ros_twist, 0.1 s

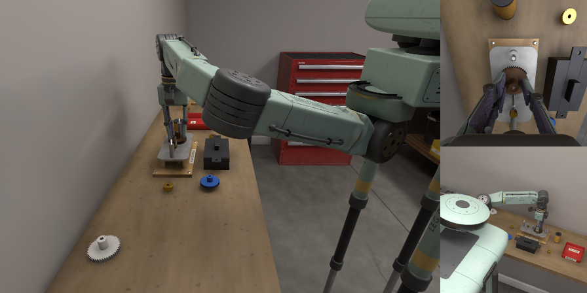R 703 -191 85, 0 0 -100, -100 0 0, 29. Base. Camera 570 534 406, 0 -89 -46, -100 0 1

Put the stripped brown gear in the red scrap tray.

twist: {linear: {x: -0.001, y: -0.001, z: 0.003}, angular: {x: 0.00, y: 0.00, z: 0.00}}
gripper: {position: 0.008}
cmd_vel: {linear: {x: 0.000, y: 0.000}, angular: {z: 0.00}}
